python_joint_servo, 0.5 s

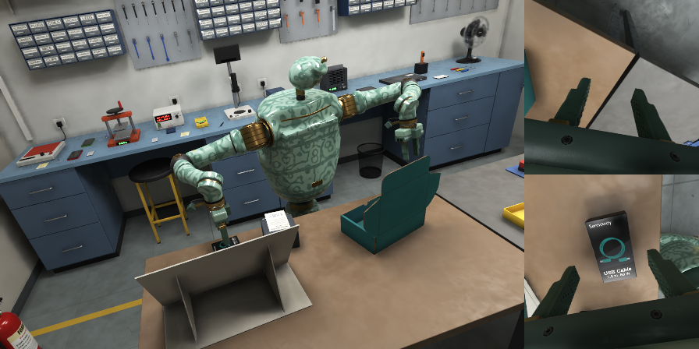R joints 124 115 -114 123 121 -118 -31, 269 -513 75, 1 0 -100, -99 15 -1, 83. L joints 119 75 -104 133 120 -103 90, 394 310 151, 20 0 -98, -1 100 0, 51. Torso joints 314. Base. Camera 1195 -749 785, -80 37 -47, 48 87 -14
right.servo_j([2.169, 2.003, -1.983, 2.153, 2.109, -2.055, -0.544])
right.gripper.move(0.083)
left.servo_j([2.075, 1.314, -1.810, 2.327, 2.096, -1.790, 1.577])
left.gripper.move(0.051)
torso.move(0.314)
base.move(0.000, 0.000, 0.000)

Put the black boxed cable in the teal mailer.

right.servo_j([2.178, 2.009, -2.071, 2.148, 2.008, -1.961, -0.590])
